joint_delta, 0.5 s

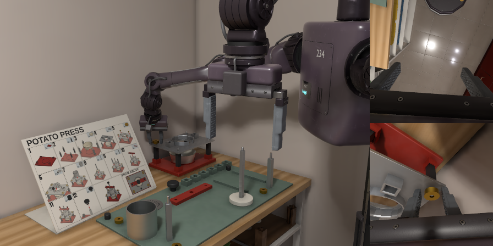R joints 65 52 -63 27 -68 -37 155, 508 -674 122, -6 -43 -90, 99 -15 0, 36. L joints 167 51 -143 123 -82 42 -165, 377 277 423, 0 0 -100, -78 62 0, 110. Torso joints 865. Base. Camera 530 888 615, -9 -96 -26, -100 10 -1

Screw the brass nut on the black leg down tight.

R419648478750574602339500 L500500500500500500500500 B500500500
